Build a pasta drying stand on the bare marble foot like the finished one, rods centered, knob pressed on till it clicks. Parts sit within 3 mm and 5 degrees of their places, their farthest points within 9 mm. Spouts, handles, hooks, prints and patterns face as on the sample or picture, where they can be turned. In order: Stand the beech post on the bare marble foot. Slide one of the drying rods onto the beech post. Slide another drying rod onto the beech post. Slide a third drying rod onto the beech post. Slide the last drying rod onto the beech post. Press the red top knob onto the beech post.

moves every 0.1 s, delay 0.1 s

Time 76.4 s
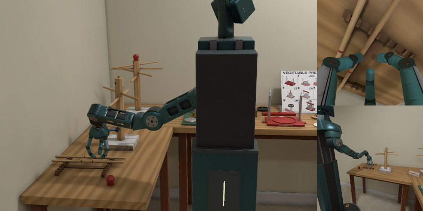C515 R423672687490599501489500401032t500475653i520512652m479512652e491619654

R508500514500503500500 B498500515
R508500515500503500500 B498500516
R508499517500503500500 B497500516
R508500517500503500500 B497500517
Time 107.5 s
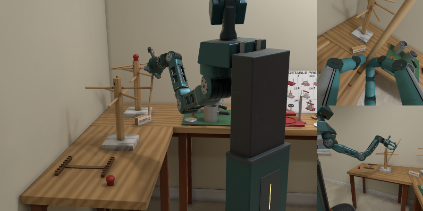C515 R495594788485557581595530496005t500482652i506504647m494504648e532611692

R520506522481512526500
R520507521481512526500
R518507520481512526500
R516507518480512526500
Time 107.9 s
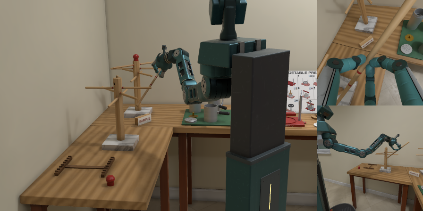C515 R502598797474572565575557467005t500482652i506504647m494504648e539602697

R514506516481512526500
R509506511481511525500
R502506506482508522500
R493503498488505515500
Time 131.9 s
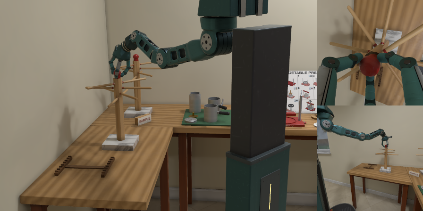C515 R443589759470594519578535449032t500475652i521512651m480512652e508559686

R500500500m504498499
R500499500t500505498
Ri496498498
Rm504497498
R500499500t500505498m505497498
Ri495497498
Rt500506498m505497498
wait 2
R500498500i494497498m506497497
hold
Rt500507497m506496497
Ri494496498
Rm507496497
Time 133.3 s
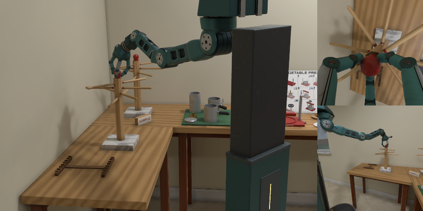C515 R443589760471594519579535449031t500476652i521512651m480512652e508559686

hold
Rt500500498i499499498m501499498
Rt500492498i506504499m494504499
Rt500489499i510506500m491505499
Rt500489500i511506501m490506500
Rt500493502i506504502m493504502
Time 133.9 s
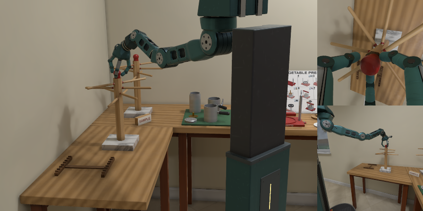C515 R443588759470594519578535449051t500466651i529517651m472516651e508558686

hold
R501497499m498501501
R503490497
R506481496
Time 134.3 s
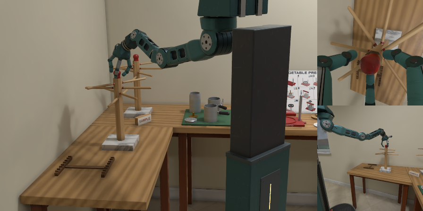C515 R444587759471594519578535449058t500462652i532518653m468518652e508559686

R508475495
R510468494500499499500
R511462493501498499500
R510460493
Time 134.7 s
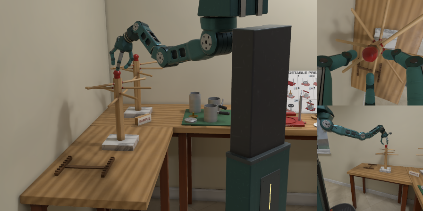C515 R448574757471594519579535450058t500462652i532518653m468519652e509557687

R509465493
R507472494
R505482496499502500500
R503489498499502501500
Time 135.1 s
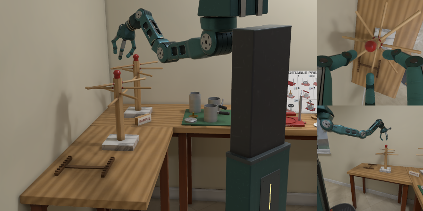C515 R451561754471594520579535450058t500462652i532518653m468519652e509552688

hold
hold
hold
hold
hold
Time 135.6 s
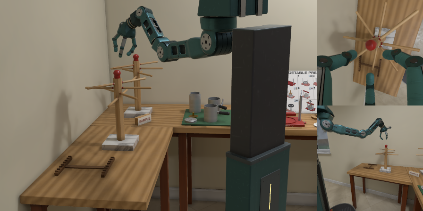C515 R451560754470594519578535449058t500462652i532518653m468519652e509552688

hold
R500501499
hold
hold
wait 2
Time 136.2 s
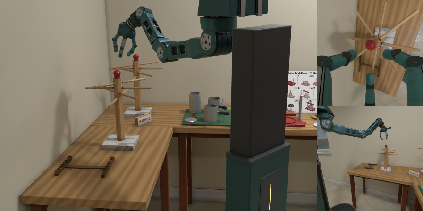C515 R451561754470594519578535449058t500462652i532518653m468519652e509552688

hold
hold
hold
hold
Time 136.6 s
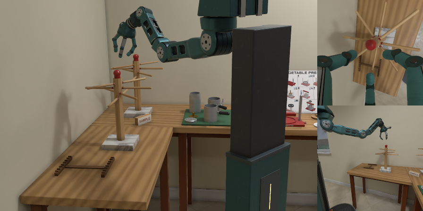C515 R451561754470594519578535449058t500462652i532518653m468519652e509552688

hold
hold
hold
hold
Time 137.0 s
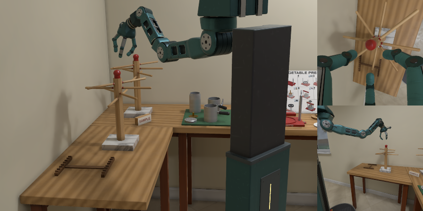C515 R451561754470594519578535449058t500462652i532518653m468519652e509552688

done
